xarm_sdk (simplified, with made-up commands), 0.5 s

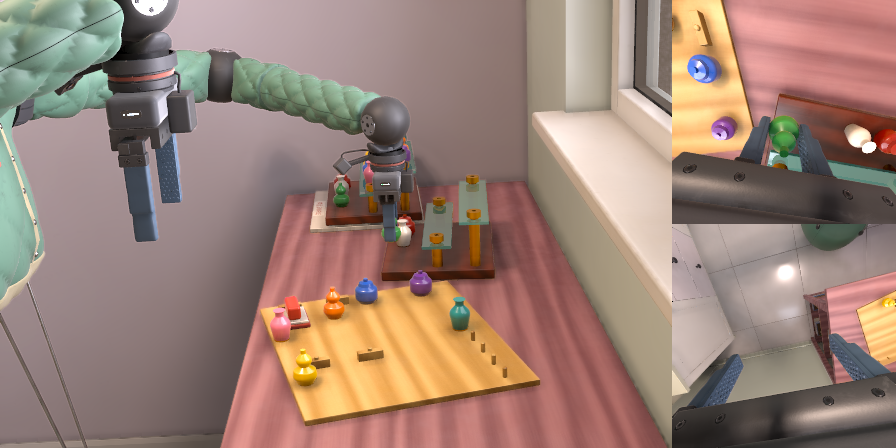R 524 -525 1180, 0 0 -100, 0 100 0, 110. L 745 312 857, 0 0 -100, 9 100 0, 35. Base. Camera 755 -1461 1463, -6 95 -31, 100 4 -7
right.set_servo_cartesian([523.5, -525.3, 1179.6, 179.9, -0.1, -180.0])
right.set_gripper_position(850)
left.set_servo_cartesian([744.5, 312.2, 857.4, -179.8, -0.2, 174.6])
left.set_gripper_position(274)
base.move(0.0, 0.0, 0.0)

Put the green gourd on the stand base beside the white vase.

right.set_servo_cartesian([523.6, -525.2, 1179.8, 179.9, -0.1, -180.0])
left.set_servo_cartesian([760.9, 376.0, 810.5, -180.1, 0.1, 175.1])
left.set_gripper_position(245)
